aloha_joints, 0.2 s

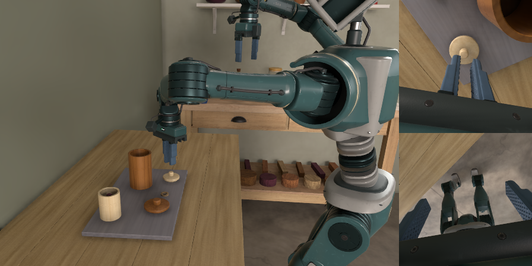R joints 129 27 -96 92 -55 101 -114, 406 -93 1257, 0 0 -100, 0 -100 0, 110. L joints 102 54 -116 101 -86 73 -56, 462 282 961, 0 0 -100, 98 -18 0, 16. Torso joints 446. Base. Camera -178 1020 1372, 55 -77 -31, -81 -58 1
[1.787, 0.944, -2.023, 1.763, -1.495, 1.279, -0.969, 0.15, 2.245, 0.479, -1.669, 1.604, -0.963, 1.762, -1.984, 1.00, 0.446, 0.000, 0.000, 0.000]

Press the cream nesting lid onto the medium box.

[1.766, 0.940, -2.028, 1.759, -1.513, 1.257, -0.965, 0.15, 2.245, 0.479, -1.669, 1.605, -0.963, 1.762, -1.984, 1.00, 0.446, 0.000, 0.000, 0.000]
